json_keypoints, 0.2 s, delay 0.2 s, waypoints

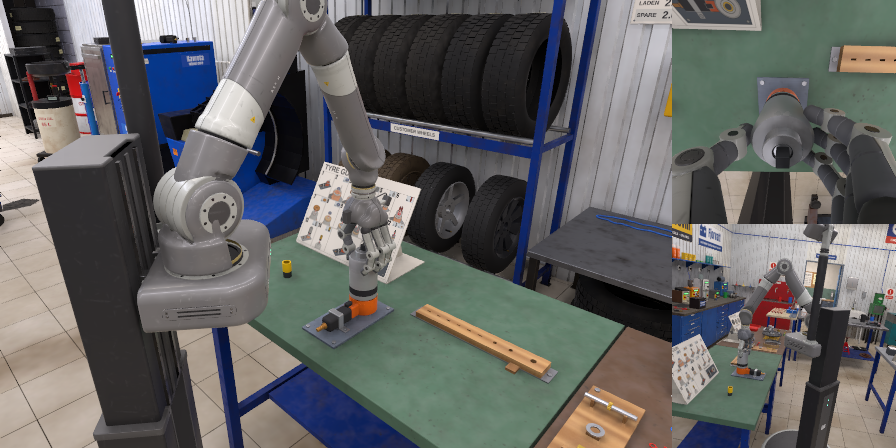R 389 311 163, 1 0 -100, 60 -80 1, 69, tips 0 -48 176, 30 32 178, 0 44 178, -30 32 178. Base. Camera 229 -784 752, 8 91 -40, 100 -9 -2
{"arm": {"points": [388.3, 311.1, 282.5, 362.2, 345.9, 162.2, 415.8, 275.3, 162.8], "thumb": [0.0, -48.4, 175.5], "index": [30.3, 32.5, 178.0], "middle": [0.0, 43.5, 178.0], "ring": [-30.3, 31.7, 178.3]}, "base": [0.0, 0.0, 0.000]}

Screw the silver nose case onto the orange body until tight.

{"arm": {"points": [389.1, 311.7, 282.4, 396.9, 346.7, 162.1, 381.2, 274.7, 162.7], "thumb": [0.0, -30.0, 172.5], "index": [30.3, 22.6, 175.9], "middle": [0.0, 34.4, 176.9], "ring": [-30.3, 21.6, 176.1]}, "base": [1.0, 0.0, 0.000]}
